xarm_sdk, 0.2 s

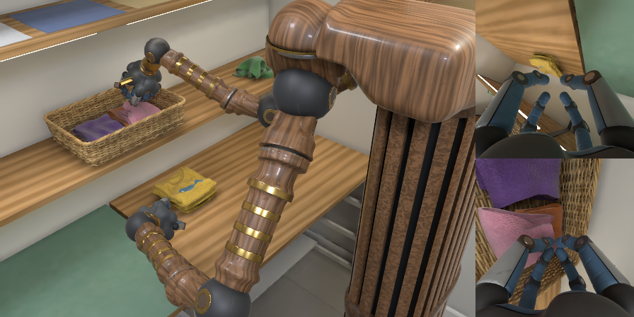R 924 125 475, 65 0 -76, 54 -70 46, 12, tips 0 -16 179, 16 0 179, 0 16 179, -15 0 178. L 568 303 209, 51 -60 -61, -26 57 -78, 37, tips 0 29 179, 29 0 179, 0 -28 179, -29 0 179. Base. Camera -412 937 1196, 59 -59 -55, -72 -69 -3
right.set_servo_cartesian([924.0, 125.2, 475.5, 148.9, -27.1, 53.1])
right.set_gripper_position(53)
right.move_thumb(0.0, -15.9, 179.0)
right.move_index(15.7, 0.0, 179.0)
right.move_middle(-0.1, 16.0, 179.0)
right.move_ring(-15.0, 0.0, 178.5)
left.set_servo_cartesian([567.8, 303.5, 208.8, -128.3, 7.9, -145.7])
left.set_gripper_position(163)
left.move_thumb(0.0, 28.7, 178.9)
left.move_index(28.7, 0.2, 178.6)
left.move_middle(-0.3, -28.4, 179.0)
left.move_ring(-28.8, 0.0, 179.1)
base.move(0.0, 0.0, 0.0)

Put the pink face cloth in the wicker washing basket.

right.set_servo_cartesian([925.9, 125.3, 460.7, 150.8, -26.3, 52.3])
right.move_thumb(0.0, -15.9, 179.1)
right.move_index(15.4, 0.0, 178.2)
right.move_middle(-0.1, 15.5, 178.4)
right.move_ring(-15.4, 0.0, 178.7)
left.set_servo_cartesian([567.7, 303.4, 208.8, -128.3, 7.9, -145.7])
left.set_gripper_position(165)
left.move_thumb(0.0, 28.8, 178.9)
left.move_index(29.2, 0.2, 179.0)
left.move_middle(-0.3, -28.7, 179.2)
left.move_ring(-29.2, 0.0, 179.2)
base.move(0.1, 0.0, 0.0)
